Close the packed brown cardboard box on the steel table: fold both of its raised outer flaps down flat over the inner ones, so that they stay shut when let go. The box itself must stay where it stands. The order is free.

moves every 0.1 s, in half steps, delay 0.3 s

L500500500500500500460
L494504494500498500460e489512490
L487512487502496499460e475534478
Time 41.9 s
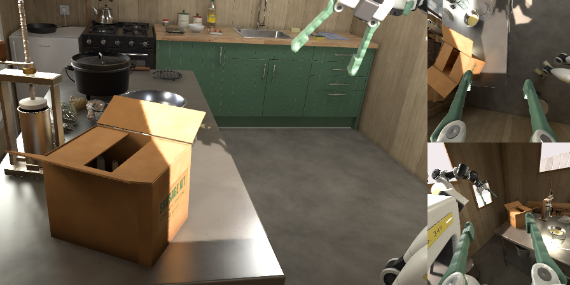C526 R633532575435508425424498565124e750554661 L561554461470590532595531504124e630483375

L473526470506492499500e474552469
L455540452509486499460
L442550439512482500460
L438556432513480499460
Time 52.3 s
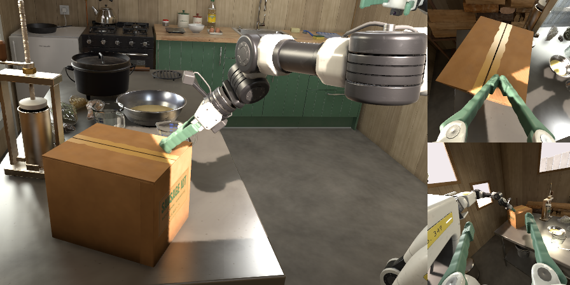C526 R633532575435508425424498565124e750554661 L477612464430571511515500599000e563539390

L509488499501500497540
L520464498499500498540
L531438498500500500540
L548426499500504500540
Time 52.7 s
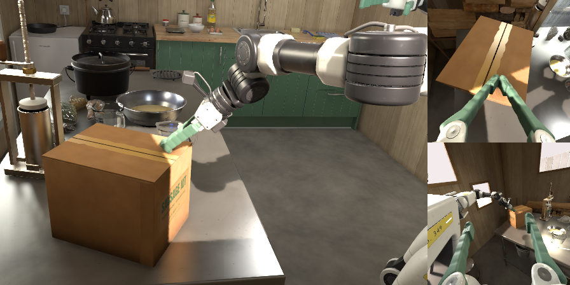C526 R633532575435508425424498565124e750555661 L477612464431571511515500599000e563539390

L562426498500512500540
L572432496500520500540
L576440494499526498540
L572448496499528498540
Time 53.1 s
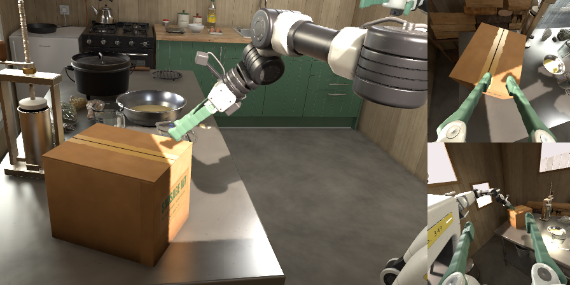C526 R633532575435508425424498565124e750555661 L485599463431571513518500598041e566537387

L566458498499528498540
L548472499500522500537
L531484500500516500500
L513494502
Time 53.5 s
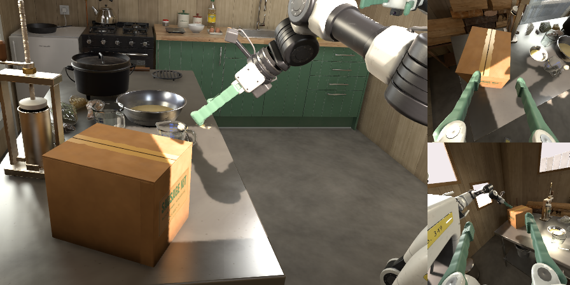C526 R633532574435508425424498565124e750555661 L501587462434571525536500593094e576539377

L503498501
hold
hold
hold
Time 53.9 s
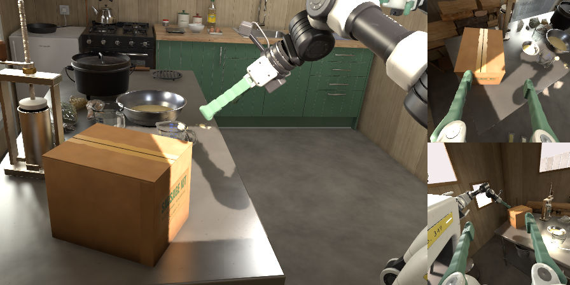C526 R633532574435508425424498565124e750555661 L507584462437571531545501590124e582542372

hold
hold
hold
hold
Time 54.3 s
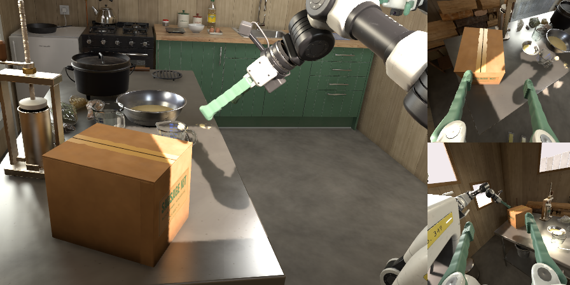C526 R633532575435508425424498565124e750555661 L507584462437571531545500589124e582542372

hold
hold
hold
hold
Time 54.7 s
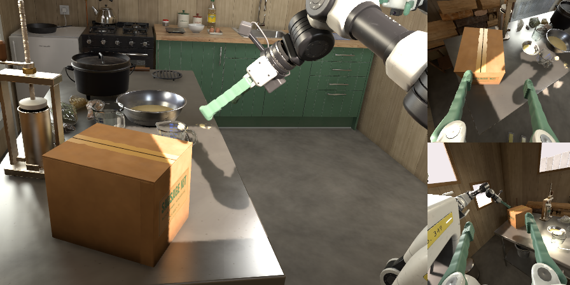C526 R633532575435508425424498565124e750555661 L507584462437571531545500589124e582542372

done
